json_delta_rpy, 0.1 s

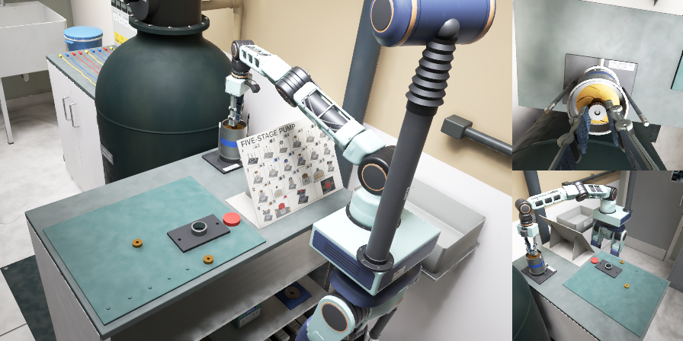R 745 -78 184, 8 -1 -100, -40 92 -4, 26. Base. Camera -464 911 974, 61 -57 -55, -64 -76 8

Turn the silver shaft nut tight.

{"arm": {"position": {"x": -0.4, "y": 0.1, "z": -0.1}, "rotation": {"roll": 0.3, "pitch": 0.0, "yaw": -1.5}, "grip": 0.15}}
